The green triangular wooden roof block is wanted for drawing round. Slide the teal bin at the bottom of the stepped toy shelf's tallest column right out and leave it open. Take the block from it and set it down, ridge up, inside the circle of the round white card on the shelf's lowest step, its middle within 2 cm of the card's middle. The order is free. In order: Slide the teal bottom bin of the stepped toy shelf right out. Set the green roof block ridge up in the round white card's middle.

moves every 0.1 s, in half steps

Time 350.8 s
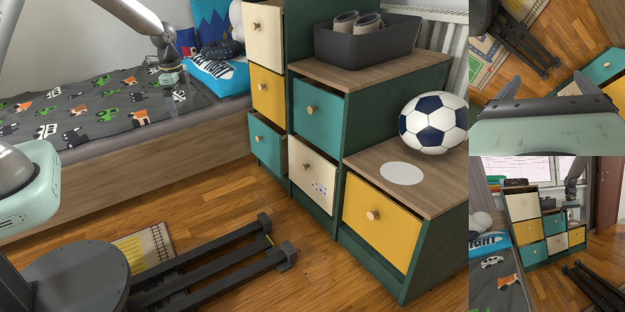C533 R442600486503600500528499596110e385482445

hold
B502500502
B508500508
B517500516
B526500524
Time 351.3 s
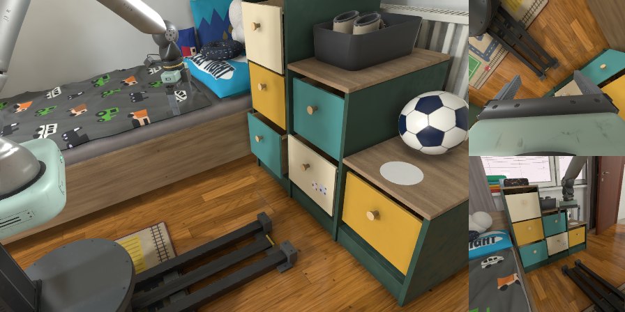C533 R444600492503600500524499597110e387482448

B534499531
B542498538
B549497544
B554494549
B559491553
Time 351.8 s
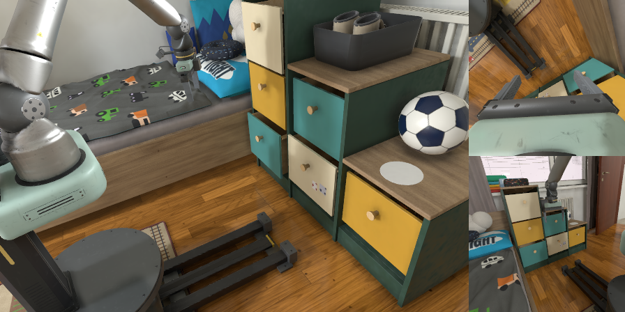C533 R450600518503600501508499600110e400482464

B563489557
B565486559
B566482561
B565479561
B563477560
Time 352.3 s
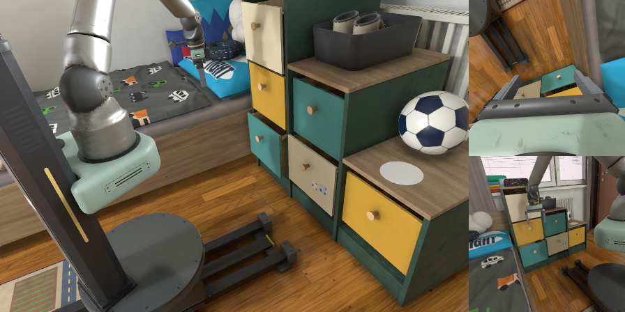C533 R455600547503600501488499599110e419482487

B560474557
B555473554
B550473551
B544474547
B538476541
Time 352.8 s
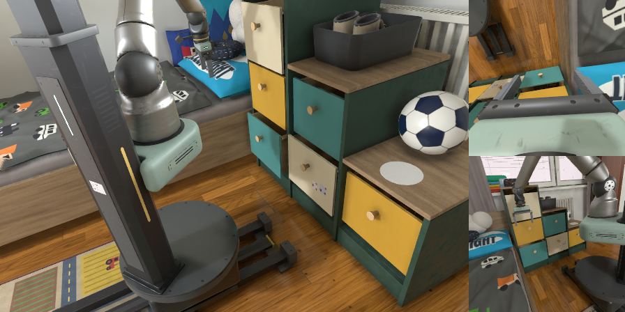C533 R458600572502600502466499594110e434482505

B530479534
B523482527
B516487520
B510492512
hold
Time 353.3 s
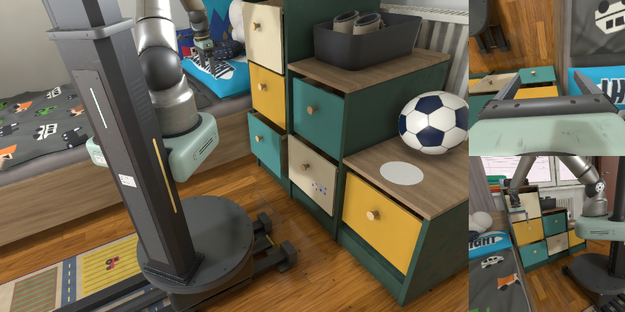C533 R458600580502600502459499591110e441482511

hold
hold
hold
hold
R508516497502500496496
R516536495505500492487
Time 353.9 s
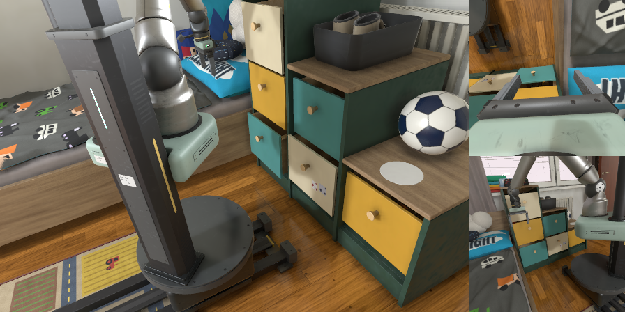C533 R459601579503600503459499591110e441483511

R527558490505500486500
R535574489508500481490
R539586487510500479500
R543590485510500479490
R545592486510500477500
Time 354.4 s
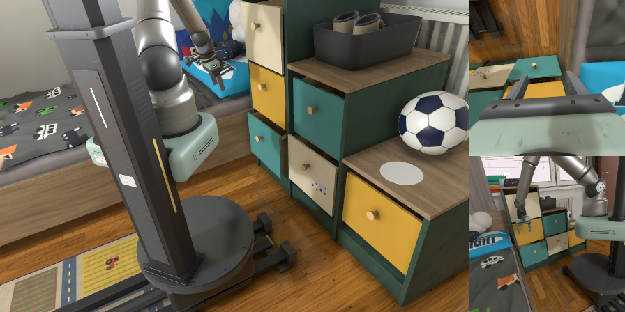C533 R469622576520598510459499591077e436492520

R545594486510498477492
R543592485510498477500
R545590488510500479494
R545590490510500479500
R547590490510500479495
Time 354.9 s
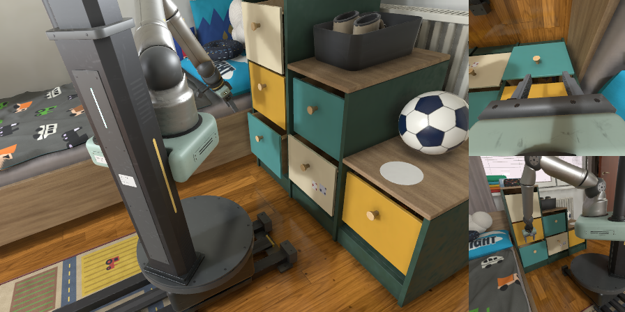C533 R481647572539590518458500591063e424515534

R545590492510500479500
R547590492510500481497e460628525
R545588494510500481500e467626515
R543582493507500483500e469624506
R535566495507500487500
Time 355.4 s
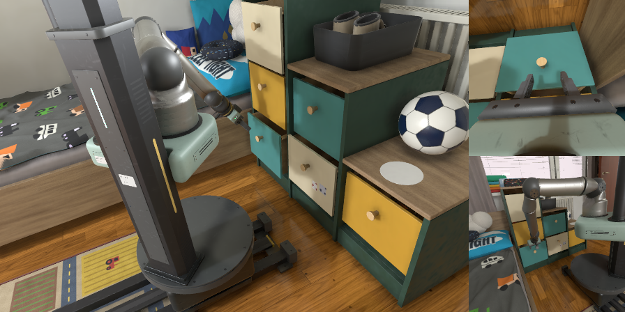C533 R494671570555580525458500591055e413549540

R526548496505500490500
R514526499
hold
hold
hold
hold
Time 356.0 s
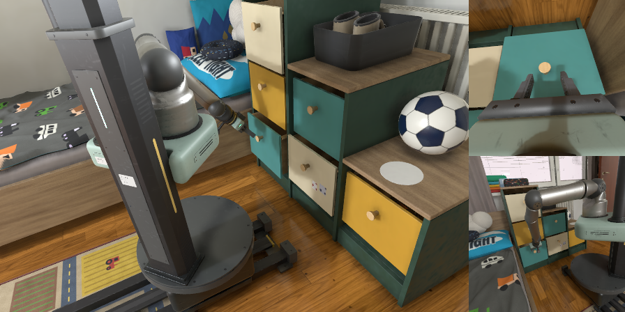C533 R497678570558577527458500591055e412560539

R512514501500498500497
R526530504500498500496
R535544509
R539550513
R537546513
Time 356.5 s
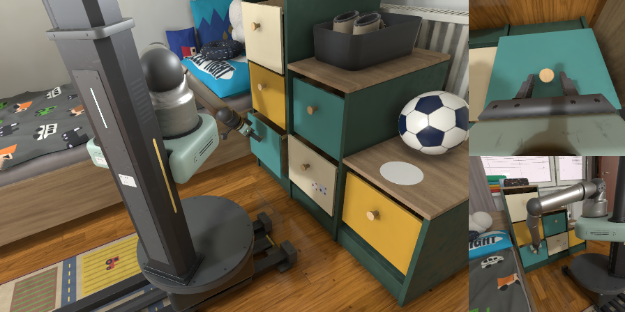C533 R505688572558577527457500590051e419569540

R527536512
R513518507
R504506502
hold
R500500500500500500460
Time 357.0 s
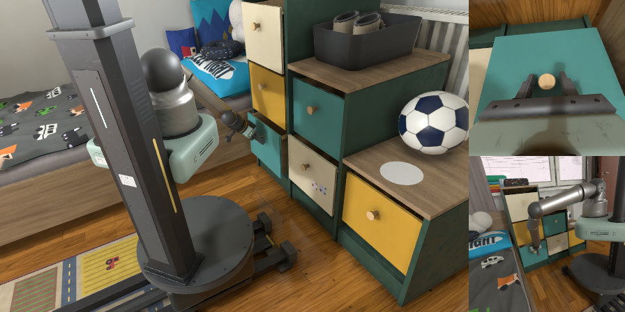C533 R508691573558577527457500590051e423574540

R500498500500500498460
R500500500500500498462
R500500500500500500500
R498500498
R485500493
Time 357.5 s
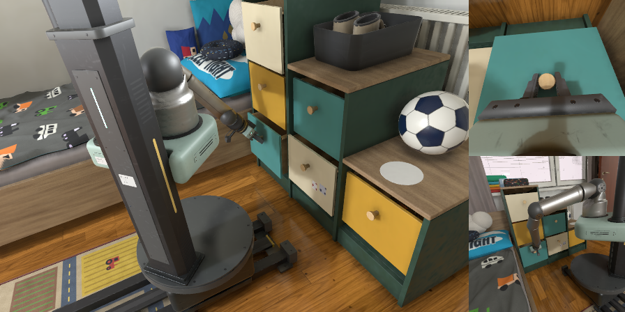C533 R508691573558576527457500590032e422574540

R467500483
R440500471
R421500462
R405500454
R396502450
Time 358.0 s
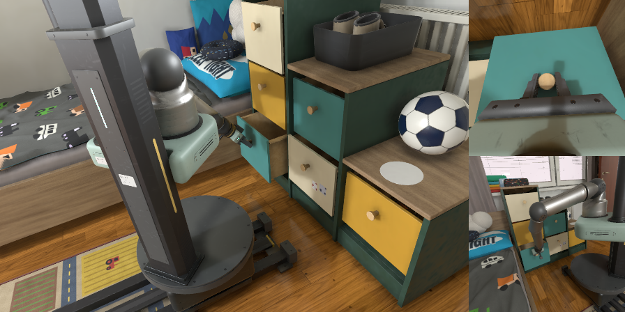C533 R491691565559576528457500590032e407574535

R392502447
R394502447e406492446
R394502447e412492443
R398502450
R409502455
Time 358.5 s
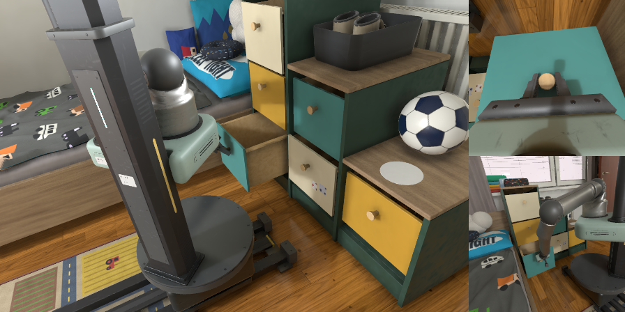C533 R468691554559576528457500590032e382574521

R425502462
R442502469
R456502476
R465502481
R469502482
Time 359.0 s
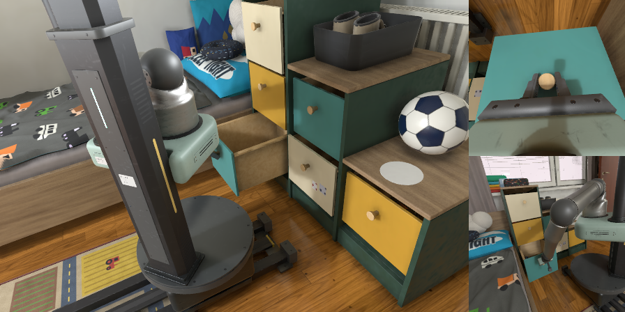C533 R455691548559576528458500591032e371574510

R477502486
hold
hold
R493502493498500502522
R494502496
R498502496
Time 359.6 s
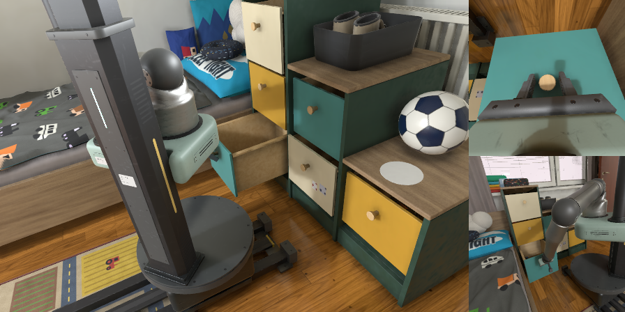C533 R453691547558576527457500591054e370574508

R504498502
R498482500
R490464495
R485446491502508504500
R485434491503518508503
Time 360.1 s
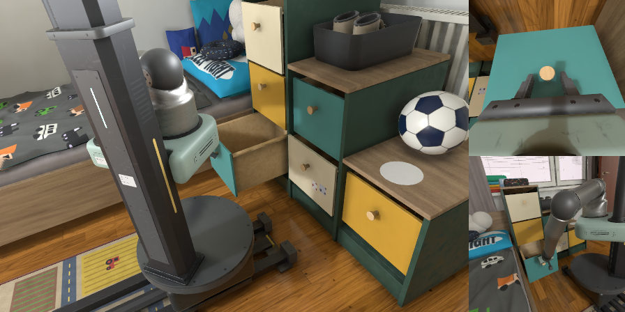C533 R451684546558577526460499591054e369565509

R489434493505526512500
R493440493505530514500
R494442496505532516500
R498446498505532516504
R504452502505532516500
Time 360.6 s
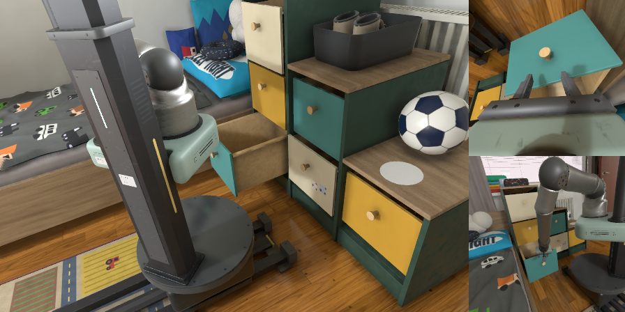C533 R449669545553583516484491598058e377540516

R511460507505532514500
R521472514505532514500
R528482520505532516503
R538492529505532516500
R542500531505532516500
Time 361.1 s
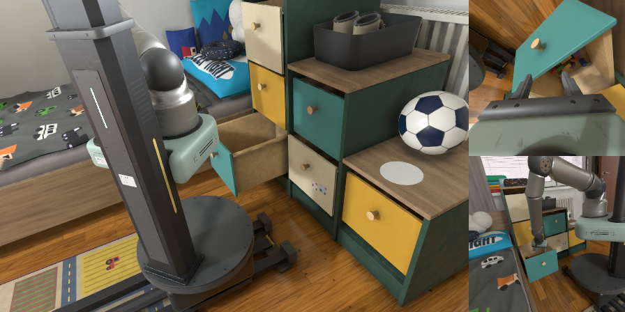C533 R456660549542591505519486597061e395527526

R543502534505532516500
R545500534507532517503e582490535
R543502534507532517500e578494528
R543504534505532516500e578498526
R542512531505532516500
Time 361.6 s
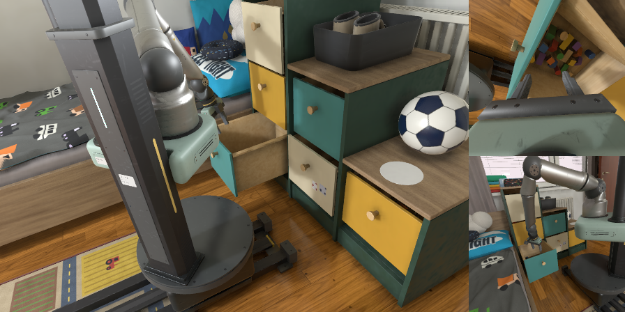C533 R468661558528596499550487586064e417524535

R536524529507532517500
R526542522505532516500
R521558518505532516503
R511580511507532515500
R505594508507530515500
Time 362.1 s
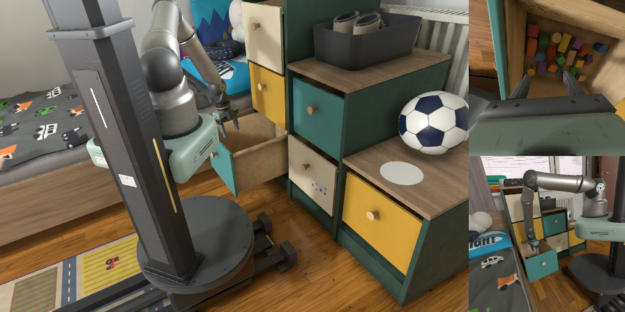C533 R475675564512599497575492565067e437535542

R500600504505528514500
R498596502505526514500e556580508
R496580500505522510500e544568504
R498556500503516508500
R500528502
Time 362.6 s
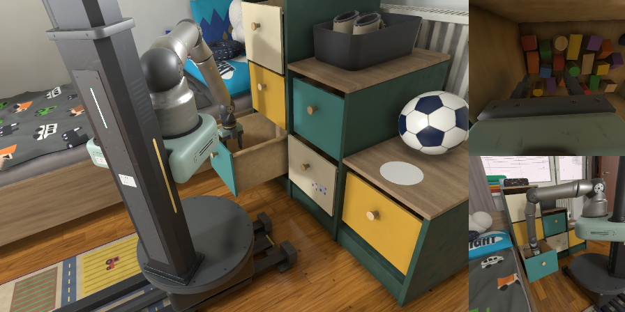C533 R474698565501600500588499547067e451554544

R500510500
hold
hold
R498510504504500502472
R495522508509498507500
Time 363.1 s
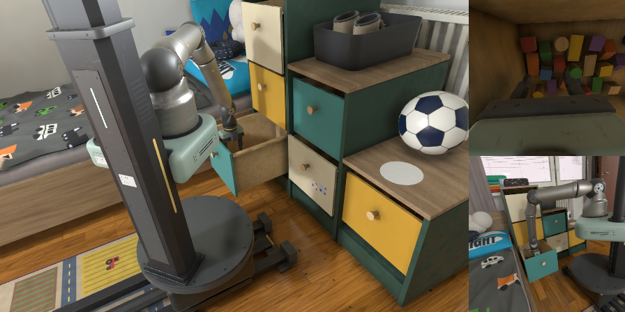C533 R474700565499600501589500546060e453556544

R495532510513496509500
R493536513515494509500
R493540513513494509500
R495540514511496509500
R495540512508498505500
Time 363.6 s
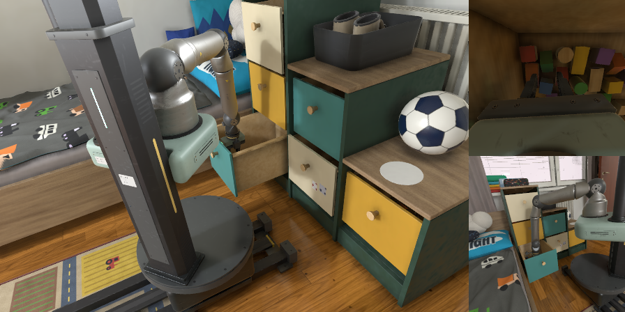C533 R473709568492599511587501550039e474564538

R495536510
R493532507502500502500
R495528508
R498524506500500500500
R498518504
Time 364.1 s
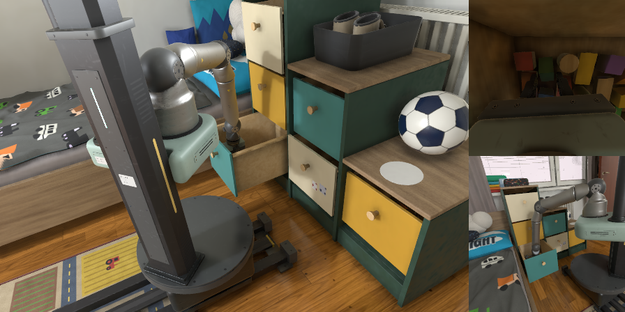C533 R471719570490598514586502551039e473574537

R498510502
hold
hold
R500500500500500500461
hold
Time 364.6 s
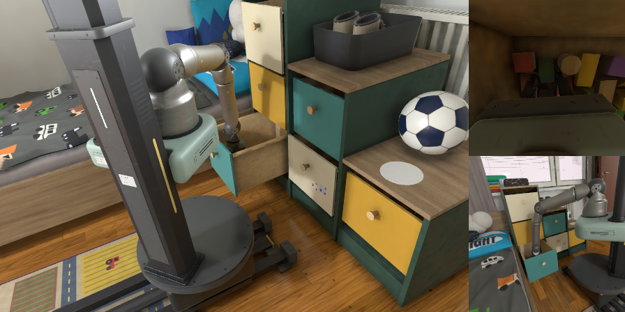C533 R471720571490598514586502551039e472575537

hold
hold
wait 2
R500480500
R500458500
R502438500
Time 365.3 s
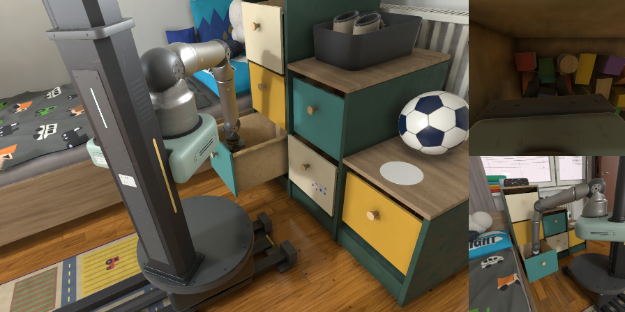C533 R471715571490598514586502551031e473571538

R504422500502500498500
R506406500504500498500
R508398499504500498500
R510392499504502498500
R510392501504502496500
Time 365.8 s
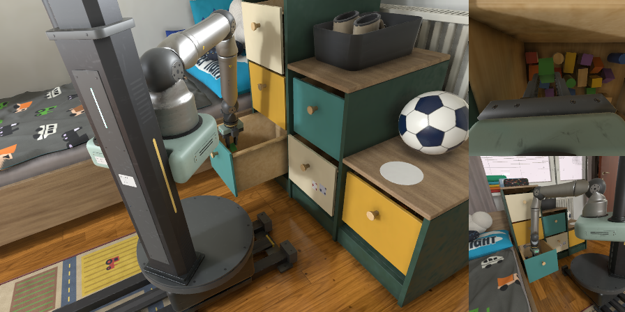C533 R473690571492598518587498550031e482545535

R508392499504500496500
R508394499504500498500
R512394495504502498500
R515396487502504496500
R522404470500508496500
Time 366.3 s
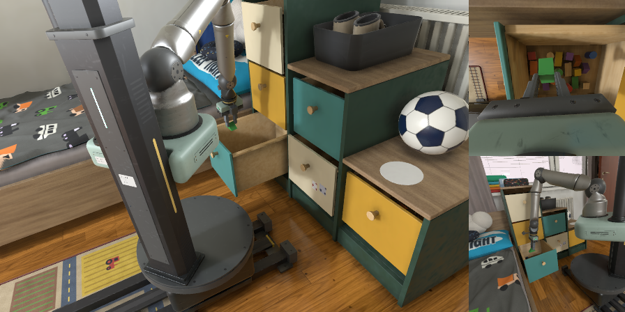C533 R475663570495597522587494549031e480517528

R532414450500512498500
R542434431498516498500
R547454417494520498500
R550470408492522497500e539462443
R550480404492522499500e551472440
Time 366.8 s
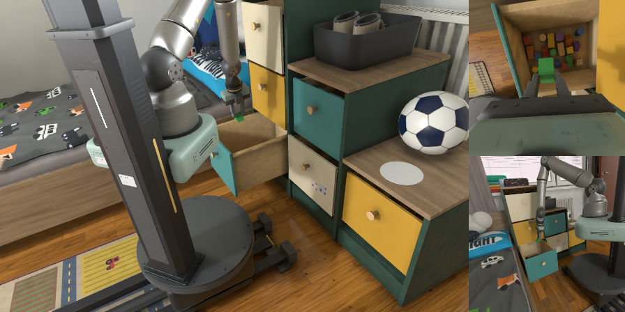C533 R487643550502598520594492533031e486499512

R550486402492522499500e547476442
R550486402494522498500e539478443
R550486402494524498500e537478439
R550486402494524498500e535480437
R550486402494524498500e533482434
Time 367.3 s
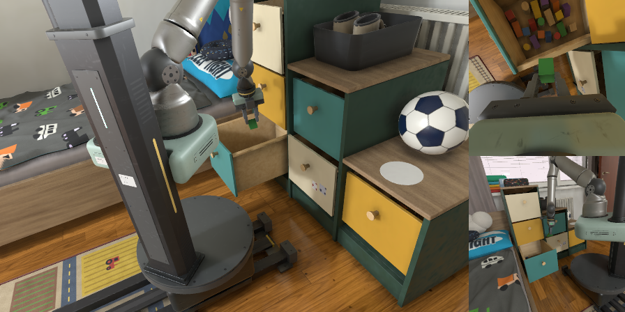C533 R501639522507599513599492513031e498493495

R550488402494522496500e534484430
R550488402494522496500e530486428
R550488402496524496500e526486426
R552488402498524494500e522488424
R552490404498522494500e520490421
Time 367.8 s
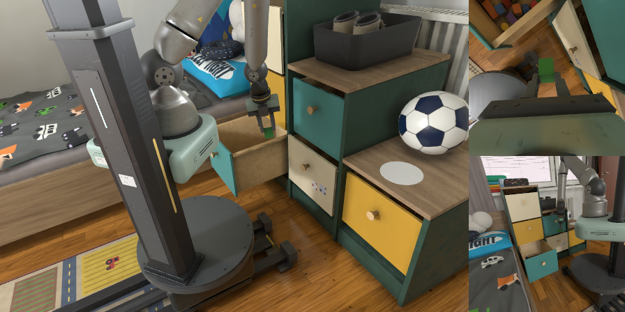C533 R514636495513599508599488491031e506489474

R550490402498522494500e517490419
R552490402499524492500e511492419
R552490404499524490500e507494418
R554490406501524490500e504496420
R559492408501524492500e502498428
